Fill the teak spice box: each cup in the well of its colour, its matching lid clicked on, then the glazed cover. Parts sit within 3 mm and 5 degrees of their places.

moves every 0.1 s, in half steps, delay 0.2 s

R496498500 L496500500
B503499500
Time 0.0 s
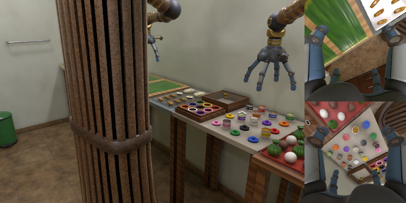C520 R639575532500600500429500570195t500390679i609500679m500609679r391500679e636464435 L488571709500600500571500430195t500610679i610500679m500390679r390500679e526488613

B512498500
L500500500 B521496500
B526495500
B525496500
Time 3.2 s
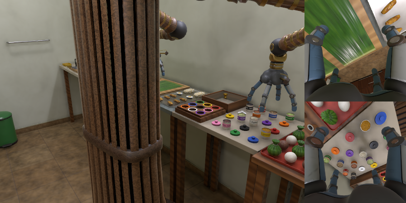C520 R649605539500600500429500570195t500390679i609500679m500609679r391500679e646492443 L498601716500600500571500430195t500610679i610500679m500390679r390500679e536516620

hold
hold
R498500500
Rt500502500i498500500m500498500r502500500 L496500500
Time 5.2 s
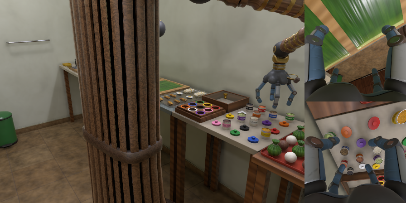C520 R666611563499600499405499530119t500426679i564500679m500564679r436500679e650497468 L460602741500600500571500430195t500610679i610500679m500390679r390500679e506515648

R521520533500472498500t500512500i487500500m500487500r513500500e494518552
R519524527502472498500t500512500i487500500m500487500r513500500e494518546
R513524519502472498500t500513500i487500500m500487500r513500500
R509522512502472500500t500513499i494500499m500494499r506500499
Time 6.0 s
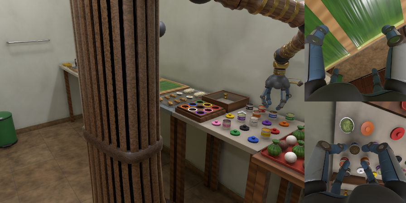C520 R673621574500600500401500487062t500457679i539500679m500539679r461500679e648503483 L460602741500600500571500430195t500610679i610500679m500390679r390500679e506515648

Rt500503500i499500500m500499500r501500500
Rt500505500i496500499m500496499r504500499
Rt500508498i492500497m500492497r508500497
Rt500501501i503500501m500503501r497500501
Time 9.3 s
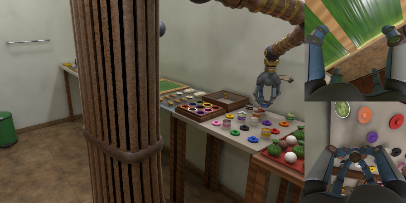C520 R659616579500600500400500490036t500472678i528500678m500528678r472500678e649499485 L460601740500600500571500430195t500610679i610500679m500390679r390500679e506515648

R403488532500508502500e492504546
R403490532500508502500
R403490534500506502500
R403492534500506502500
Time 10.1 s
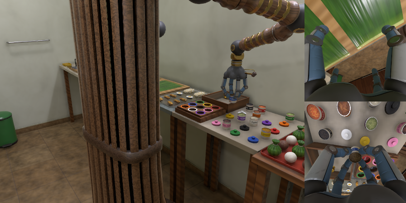C520 R617611595501600500400500501036t500472678i528500678m500528678r472500678e646501502 L460602741500600500571500430195t500610679i610500679m500390679r390500679e506515648

R403498532500506500500
R405498532500506500500
R405502532502506502500e463520566
R405504534502508502500
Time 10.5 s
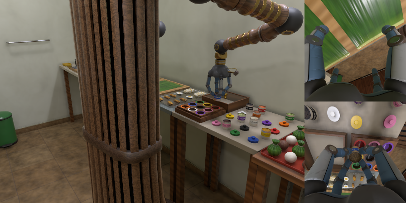C520 R596610603500600500400500507036t500472678i528500678m500528678r472500678e640504515 L460602741500600500571500430195t500610679i610500679m500390679r390500679e506515648

R405504532500508500500
R409506530500506500500
R425508525502506500500
R447512516502506500500e467514535
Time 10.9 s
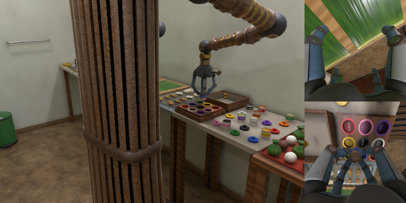C520 R575611611500600499401500512036t500472678i528500678m500528678r472500678e631509529 L460602741500600500571500430195t500610679i610500679m500390679r390500679e506515648

R470508507
hold
R500500496
hold
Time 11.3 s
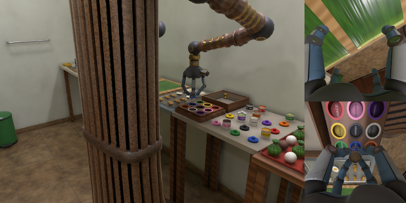C520 R562613616500600500401500516036t500472678i528500678m500528678r472500678e624512537 L460602741500600500571500430195t500610679i610500679m500390679r390500679e506515648

hold
hold
R500518494500502500500
R500538492
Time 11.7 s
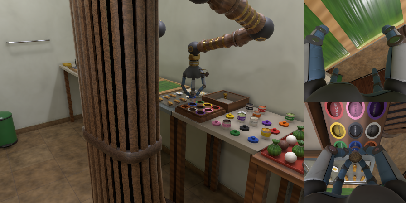C520 R562614616500600500401500516036t500472678i528500678m500528678r472500678e624512537 L460602741500600500571500430195t500610679i610500679m500390679r390500679e506515648

R500542494
R502532496
R500526496
R498522496
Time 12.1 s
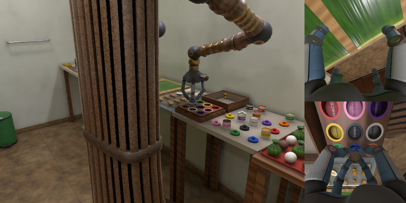C520 R563622615500600500401500517036t500472678i528500678m500528678r472500678e622517537 L460601741500600500571500430195t500610679i610500679m500390679r390500679e506515648

R500516498
R500512498
hold
hold
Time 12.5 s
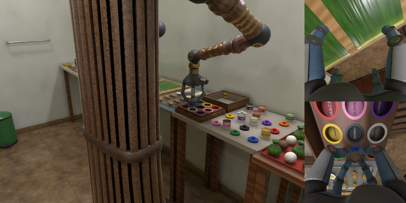C520 R563626615500600500401500517036t500472678i528500678m500528678r472500678e621519536 L460602741500600500571500430195t500610679i610500679m500390679r390500679e506515648

hold
Rt500510495i485499493m501486493r515500493
Rt500504499i495500498m500495498r505500498
Rt500499500i501500500m500501500r499500500
Rt500499500i501500500m500501500r499500500
Rt500498500i502500500m500502500r498500500
Rt500498500i502500500m500502500r498500500
Rt500494500i506500500m500506500r494500500
Rt500494500r494500500
hold
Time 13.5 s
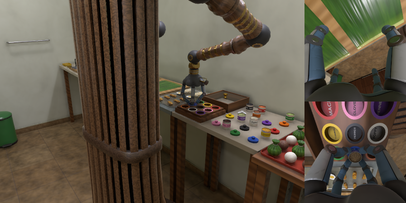C520 R562626615500600500401500517042t500469679i531500679m500531679r469500679e621520536 L460602741500600500571500430195t500610679i610500679m500390679r390500679e506515648

hold
Ri501500500m500501500
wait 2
R500482496e502486508
R502466496
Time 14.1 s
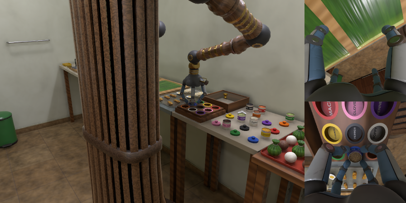C520 R562626615500600500401500517053t500463679i536500679m500536679r464500679e621520536 L460602741500600500571500430195t500610679i610500679m500390679r390500679e506515648

R516464491
R531470483
R557478472
R578484463
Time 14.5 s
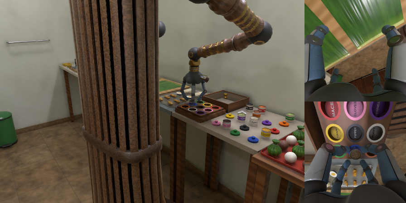C520 R564621615500600500401500517053t500463679i536500679m500536679r464500679e623516536 L460602741500600500571500430195t500610679i610500679m500390679r390500679e506515648

R590488458e544478444
R592490458e542476444
R592494458e537482440
R592496456e533484441
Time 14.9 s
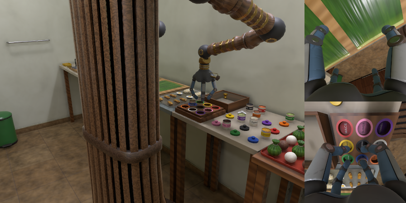C520 R579618607500600500401500517053t500463679i536500679m500536679r463500679e633512524 L460601741500600500571500430195t500610679i610500679m500390679r390500679e506515648

R592496456e530484443
R592498458e526486445
R592500458e522488445
R592500456e518490447
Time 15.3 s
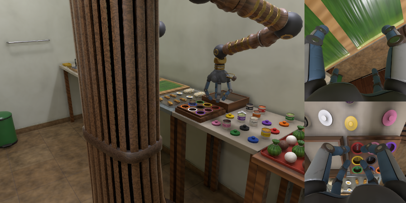C520 R600617599500600500401500517053t500463679i536500679m500536679r463500679e641508510 L460602741500600500571500430195t500610679i610500679m500390679r390500679e506515648

R594502456e516488451
R594502458e514488453
R592502458e510494460
R590506456e508494462
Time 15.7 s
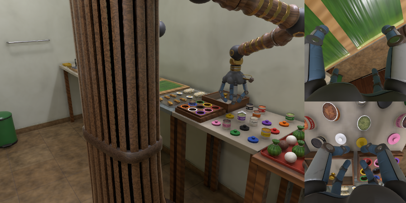C520 R623617588500600500401500517053t500463679i536500679m500536679r463500679e647504494 L460601741500600500571500430195t500610679i610500679m500390679r390500679e506515648

R586508458e507496466
R582510460e503502472
R563512469e499508484
R539512480e498508496
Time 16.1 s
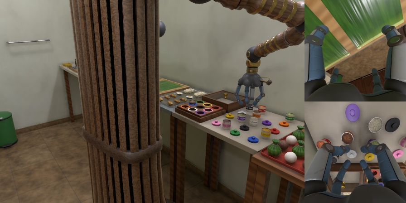C520 R641619581500600500401500517053t500463679i536500679m500536679r463500679e648502486 L460601741500600500571500430195t500610679i610500679m500390679r390500679e506515648

R518508491
hold
hold
hold
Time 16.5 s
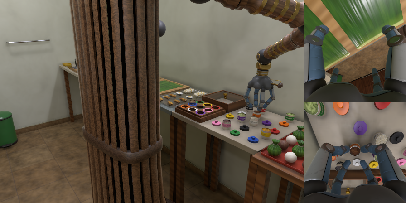C520 R651621576500600500401500517053t500463679i536500679m500536679r463500679e648503482 L460601741500600500571500430195t500610679i610500679m500390679r390500679e506515648

R498514498
R498532498
R498538498
R500532498t500503500i497500500m500498500r503500500 L500498498
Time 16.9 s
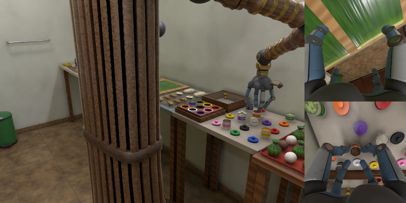C520 R651622576500600500401500517053t500463679i536500679m500536679r463500679e648504483 L460601741500600500571500430195t500610679i610500679m500390679r390500679e506515648

R498522498t500505500i495500500m500495500r505500500
R498514498t500505500
R500506498t500505500i495500500m500495500r505500500
R500502498t500505500i495500500m500495500r505500500
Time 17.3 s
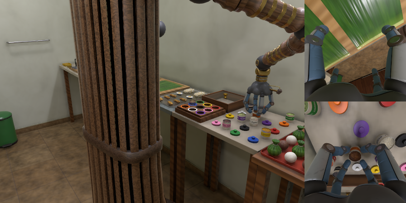C520 R651630576500600500401500517050t500466679i534500679m500535679r465500679e646509484 L460601741500600500571500430195t500610679i610500679m500390679r390500679e506515648

R498500498t500505500i495500500m500495500r505500500
R498500498t500501500i495500500m500498500r505500500
Rt500503498i495500497m500495497r505500497
Rt500509495i487500493m500487493r513500493
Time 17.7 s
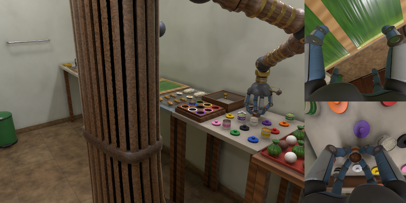C520 R651631576500600500401500517039t500471680i530500680m500530679r470500679e646509484 L460601741500600500571500430195t500610679i610500679m500390679r390500679e506515648

R498498498t500514493i480500489m500480490r520500489
R496484498t500514493i480500490m500480490
R488468501e506480506
R462458508m500481491e507478512
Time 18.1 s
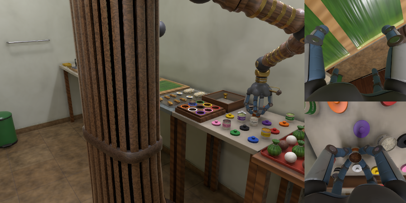C520 R650631576500600500401500517037t500472678i528500678m500528678r472500678e646510485 L460602741500600500571500430195t500610679i610500679m500390679r390500679e506515648

R435458517e503486520
R415464524e499494530
R405470526e498496536
R401476526e494502542
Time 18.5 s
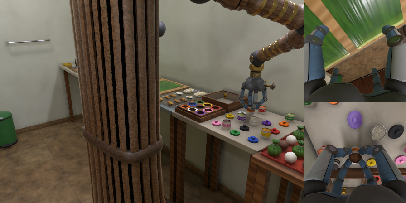C520 R640623579500600500401500517037t500472678i528500678m500528678r472499678e647505485 L460601740500600500571500430195t500610679i610500679m500390679r390500679e506515648

R399480526e490506546
R399482526e488508549
R399484526
R399484526
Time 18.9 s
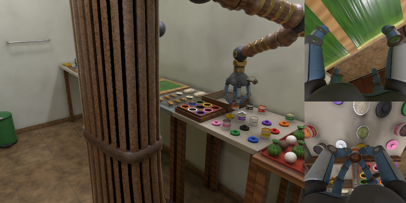C520 R618618586501600500401501517037t500472678i528500678m500528678r472499678e647504493 L460601741500600500571500430195t500610679i610500679m500390679r390500679e506515648

R399486524
R399488524e477514563
R399490526e473512567
R401490528
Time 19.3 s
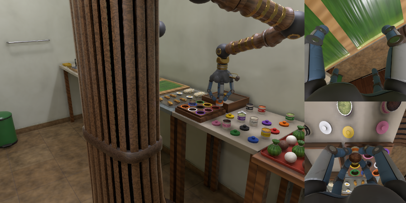C520 R593614592500600500401500517037t500472678i528500678m500528678r472499678e642508507 L460602741500600500571500430195t500610679i610500679m500390679r390500679e506515648

R399492526500498502500
R397494524
R399494524e457518568
R403496524e453514570
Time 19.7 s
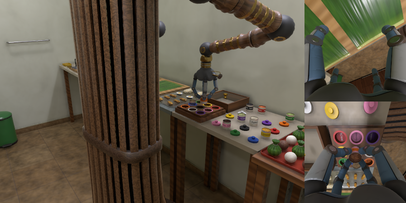C520 R574613598500600500401500516037t500472678i528500678m500528678r472499678e636511518 L460602741500600500571500430195t500610679i610500679m500390679r390500679e506515648

R409500522
R431504517
R456508510
R478504503i481499490m501481491r520501490
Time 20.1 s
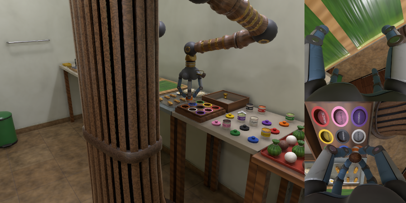C520 R553613604500600500401500516037t500472678i528500678m500528678r472499678e626515533 L460602741500600500571500430195t500610679i610500679m500390679r390500679e506515648

hold
R502498496
hold
hold
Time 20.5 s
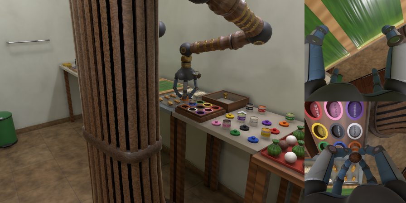C520 R549614605500600500401500516037t500472678i528500678m500528678r472500678e623517536 L460601741500600500571500430195t500610679i610500679m500390679r390500679e507515648

hold
R500518498
R500538498
R500542496
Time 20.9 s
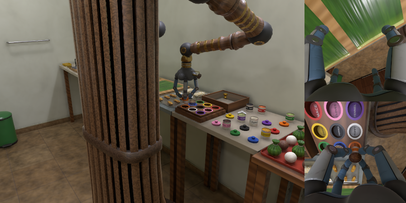C520 R549614605500600500401500516037t500472678i528500678m500528678r472500678e623517536 L460602741500600500571500430195t500610679i610500679m500390679r390500679e506515648

R500532496
R500526498
R498522496e492506506
R500514496
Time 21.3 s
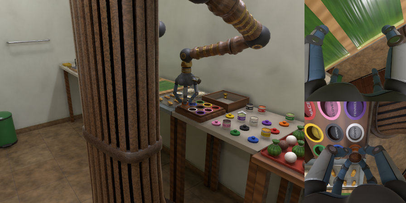C520 R549623605500600500401500516037t500472678i528500678m500528678r472500678e621521536 L460601741500600500571500430195t500610679i610500679m500390679r390500679e506515648

R500508498t500510495i485499493m501486494r515501493
R500506498t500503499i495500498m500495498r505500498
Rt500499500i501500500m500501500r499500500
Rt500499500i501500500m500501500r499500500
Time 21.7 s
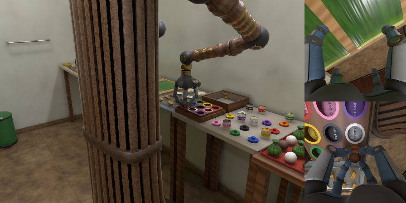C520 R549626605500600500401500516037t500472678i528500678m500528678r472500678e620522536 L460602741500600500571500430195t500610679i610500679m500390679r390500679e506515648

Rt500498500i501500500m500502500r498500500
Rt500498499i502500499m500502499r498500499
Rt500494500i505500500m500505500r494500500
Ri506500500m500505500
hold
R500496496t500498500
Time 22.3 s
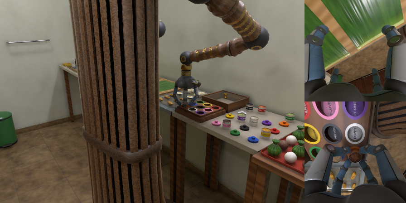C520 R549627605500600500401500516047t500466678i533500678m500533678r467500678e620522536 L460602741500600500571500430195t500610679i610500679m500390679r390500679e506515648

R500482496m500501500
R502468496r499500500
R513466485
R529470469
